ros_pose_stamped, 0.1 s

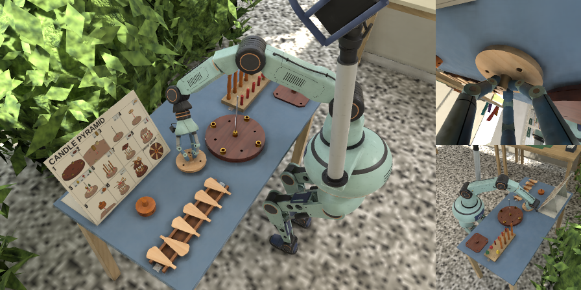R 409 332 37, -53 41 -74, -61 -80 0, 10, tips 0 -25 152, 7 3 147, -6 3 145. Base. Camera -169 1067 1186, 34 -55 -76, -84 -54 1
pose: {position: {x: 0.4086, y: 0.3324, z: 0.0368}, orientation: {x: -0.885, y: 0.298, z: 0.339, w: 0.115}}
gripper: {position: 0.0098}
thumb: {thumb_x: 0.0000, thumb_y: -0.0245, thumb_z: 0.1517}
index: {index_x: 0.0073, index_y: 0.0031, index_z: 0.1465}
middle: {middle_x: -0.0056, middle_y: 0.0028, middle_z: 0.1452}
base: {forward: 0.0000, left: 0.0000, turn_left: 0.000}

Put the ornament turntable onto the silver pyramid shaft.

pose: {position: {x: 0.4086, y: 0.3324, z: 0.0504}, orientation: {x: -0.885, y: 0.298, z: 0.340, w: 0.115}}
gripper: {position: 0.0000}
thumb: {thumb_x: 0.0000, thumb_y: -0.0173, thumb_z: 0.1487}
index: {index_x: 0.0014, index_y: -0.0056, index_z: 0.1410}
middle: {middle_x: 0.0001, middle_y: -0.0034, middle_z: 0.1411}
